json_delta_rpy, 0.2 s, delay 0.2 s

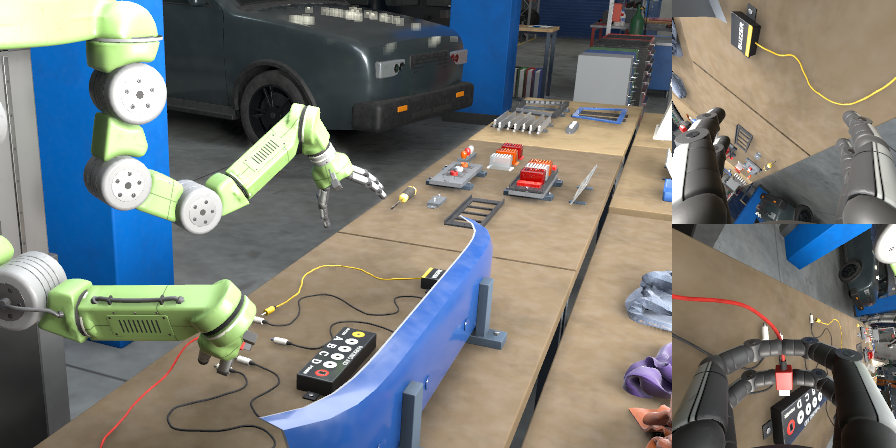R 366 65 97, -41 71 -57, 8 65 76, 0, tips 19 -6 129, 18 3 129, -18 14 129, -18 -15 130. L 351 664 178, 28 50 -82, -80 -35 -49, 126, tips 18 74 147, 18 -74 147, -18 -74 147, -18 74 147. Base. Camera 1010 -989 705, -37 88 -31, 92 40 2

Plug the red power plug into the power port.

{"right": {"position": {"x": 23.9, "y": 5.9, "z": 2.4}, "rotation": {"roll": 0.9, "pitch": 9.7, "yaw": -7.0}}}
